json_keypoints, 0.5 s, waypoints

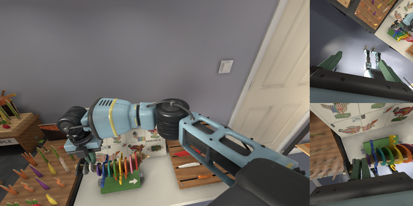R 528 39 137, -2 0 -100, -33 -94 0, 5. L 344 304 460, 0 0 -100, 0 -100 0, 110. Base. Head -28 32. Camera 142 -43 600, 74 -40 -53, -48 -88 0
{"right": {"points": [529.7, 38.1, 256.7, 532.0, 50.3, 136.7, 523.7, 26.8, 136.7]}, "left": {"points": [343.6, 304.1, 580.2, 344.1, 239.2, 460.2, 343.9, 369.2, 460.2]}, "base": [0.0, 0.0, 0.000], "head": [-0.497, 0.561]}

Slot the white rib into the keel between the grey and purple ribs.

{"right": {"points": [528.0, 38.9, 242.9, 530.3, 48.4, 122.9, 523.6, 29.5, 122.9]}, "left": {"points": [343.7, 304.0, 580.2, 344.2, 239.0, 460.2, 343.9, 369.0, 460.3]}, "base": [0.0, -0.1, 0.000]}
